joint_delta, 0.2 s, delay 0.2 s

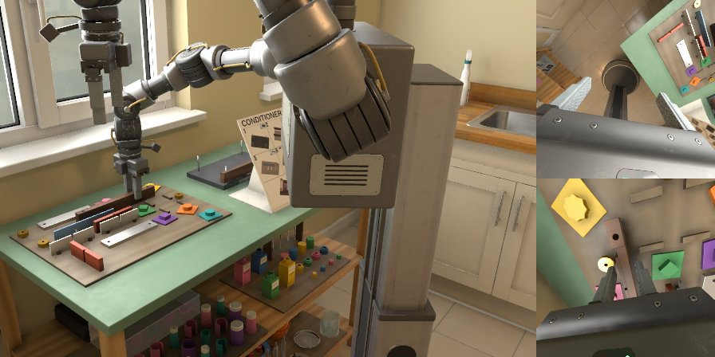R joints 78 45 -111 58 -61 8 57, 562 -500 41, 0 0 -100, -77 64 0, 32. L joints 150 -3 -135 104 -29 49 -161, 456 35 451, 0 0 -100, 0 -100 0, 110. Torso joints 870. Base. Camera 195 936 693, -3 -92 -38, -100 2 2

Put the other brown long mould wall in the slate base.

R499500500498500501499468 B500500500
